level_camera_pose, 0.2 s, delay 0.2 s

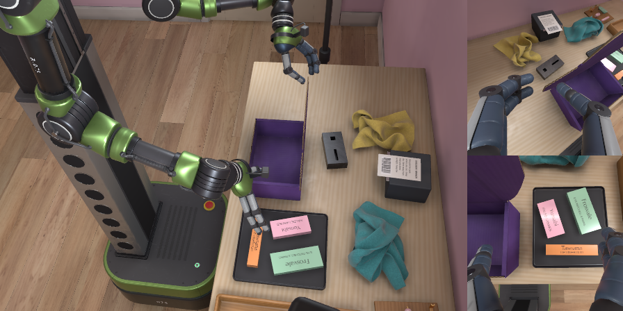R -10 1061 639, 49 87 -7, -8 -4 -100, 126, tips 0 -90 136, 12 88 138, -12 88 138. L 130 959 996, 47 73 -50, -68 -6 -73, 36, tips 0 27 145, 12 -26 147, -12 -26 147. Base. Camera 1175, -7 80 60, 100 9 0
R498765410549587493492496400126t500500500i500500500m500500500 L532740499547573450432494427036t500500500i500500500m500500500 B500500500

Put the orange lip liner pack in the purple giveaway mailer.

R490778394549587492491496400126t500492495i500508495m500508495
